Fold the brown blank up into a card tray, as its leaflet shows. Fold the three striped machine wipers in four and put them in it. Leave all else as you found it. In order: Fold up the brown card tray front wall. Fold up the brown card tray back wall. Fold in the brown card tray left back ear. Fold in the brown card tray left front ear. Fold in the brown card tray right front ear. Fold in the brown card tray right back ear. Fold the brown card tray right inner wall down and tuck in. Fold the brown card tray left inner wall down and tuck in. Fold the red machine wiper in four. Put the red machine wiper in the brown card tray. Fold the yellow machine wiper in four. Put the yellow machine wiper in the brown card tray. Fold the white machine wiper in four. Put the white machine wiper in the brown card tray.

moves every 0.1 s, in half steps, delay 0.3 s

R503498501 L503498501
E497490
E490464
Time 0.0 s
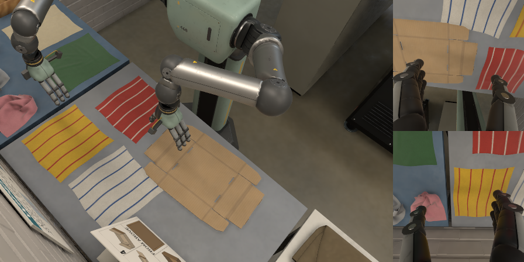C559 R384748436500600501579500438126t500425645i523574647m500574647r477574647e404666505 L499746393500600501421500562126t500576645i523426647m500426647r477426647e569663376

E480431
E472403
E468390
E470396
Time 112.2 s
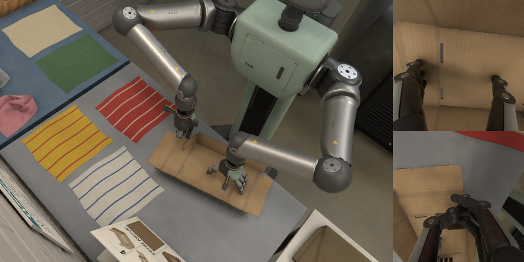C559 R513783414500600501543499590000t500503640i523495642m500511649r477495642e463680456 L558795370500600499409500541126t500576645i523426647m500426647r477426647e610688332

R498496494t500505497i500500499m500484493r500499500 Lm500504501r500510502
R492490481t500498500i500505501m500489494r500505501
R485486468t500489504i500513503m500497497r500513503 Lt500494503
R480484462t500484505i500515504m500500497r500515503e507484489 Lr500509503
R480482458498500501500r500512503 Li500503500
R480482455 Lr500509504
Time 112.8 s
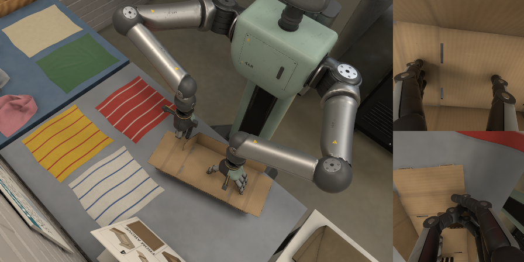C559 R512782412500600501543499590000t500503640i523496643m500511649r477496643e463679455 L559795370500600499409500541126t500576645i523426647m500426647r477426646e610688332

R479486453m500501500
R475488448r500501500 Li500502501
R475490446
R474492444
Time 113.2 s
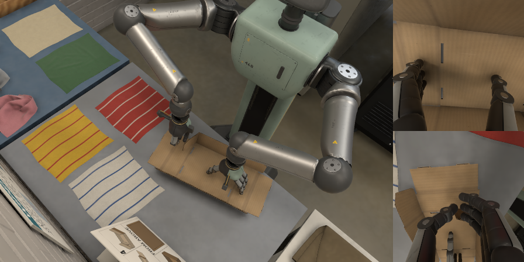C559 R508779404500600500543500590003t500490644i523510646m500511646r477510646e465676453 L559795370500600499409500541126t500576645i523426646m500426647r477426646e610688332

R474494444
R473496443 Lt500494502
R473496440e520496467
R476496443e523496464 Li500501501
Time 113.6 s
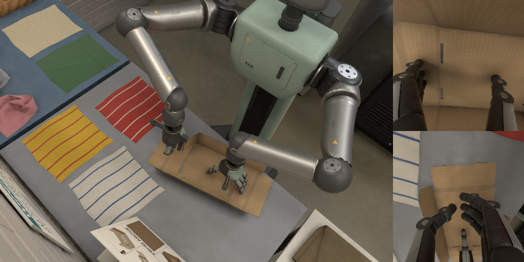C559 R502777391500600500543500590007t500487645i523511647m500511646r477511647e467675448 L558795370500600500409500541126t500576645i523426646m500426647r477426646e611688332

R476496443e523500464
R475498446
R475504448 Lr500509504
R475516448
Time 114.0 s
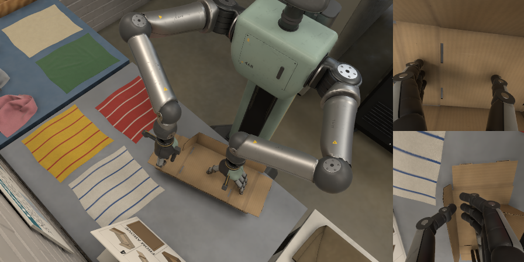C559 R496776379500600500543500590007t500487645i523511647m500511646r477511647e472675441 L558795370500600500409500541126t500576645i523426646m500426647r477426646e610688332

R480526455
R485532468
R495536487
R500538500
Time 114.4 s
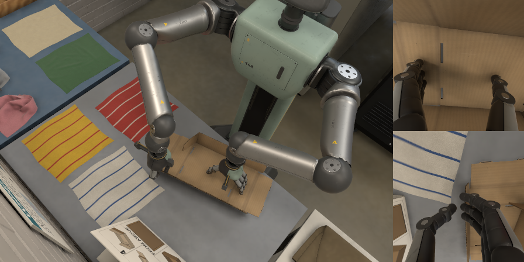C559 R490777367500600501543499590007t500487645i523511647m500511646r477511647e477677433 L558795370500600499409500541126t500576645i523426647m500426647r477426647e610688333

R504534505 Lr500509503
R502518503
hold
R501500502
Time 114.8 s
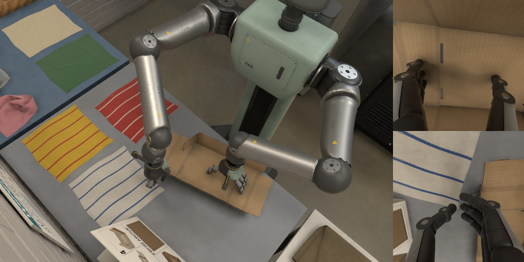C559 R488785363500600501543499590007t500487645i523511647m500511646r477511647e479682429 L558795370500600500409500541126t500576645i523426647m500426647r477426647e610688333

Lr500509502
hold
R502500503
R503500510 Lr500508503
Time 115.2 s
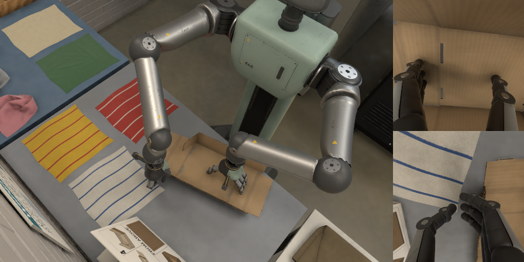C559 R489787364500600500543500590007t500487645i523511647m500511646r477511646e479684429 L558795370500600499409500541126t500576645i523426647m500426647r477426647e610688333

R504498518
R503498523r500502501
R504496525 Li500501500
R505496526
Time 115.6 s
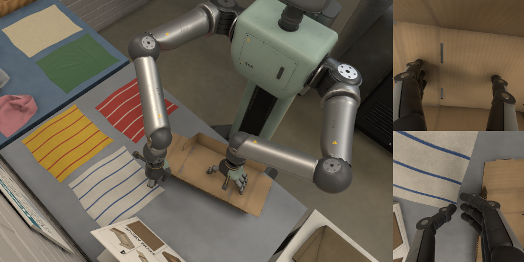C559 R489787365500600500543500590007t500487645i523511647m500511646r477511646e478683430 L558795370500600499409500541126t500576645i523426647m500426647r477426646e610688332

R505494526
R507494528 Lt500494503
R509492528 Lr500508504
R514492527
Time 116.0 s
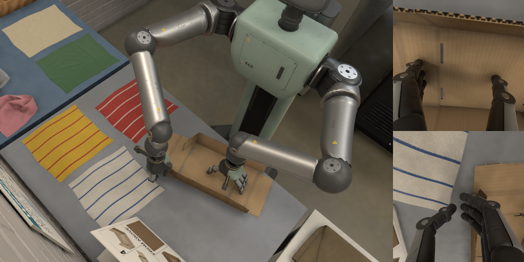C559 R490787370500600500543500590007t500487645i523511647m500511646r477511647e475682434 L558795370500600499409500541126t500576645i523426646m500426647r477426646e610688332

R519492528500500500500r500505501e493492513
R525492529r500507502e493492513
R528494526r500510503e496494508
R531498524r500512503 L504522502
